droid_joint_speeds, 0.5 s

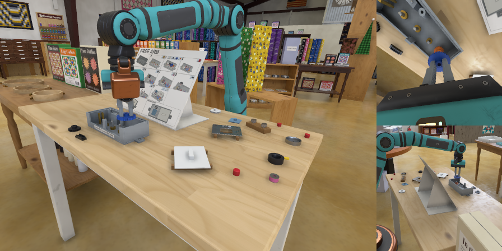R joints 6 17 86 1 77 -61, 823 -77 89, 0 1 -100, -82 57 1, 16. Base. Camera 1200 398 277, -78 -52 -36, -56 83 4

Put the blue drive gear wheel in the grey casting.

[0.06, 0.00, 0.03, 0.00, -0.04, -0.06, 1.00, 0.000, 0.000, 0.000]
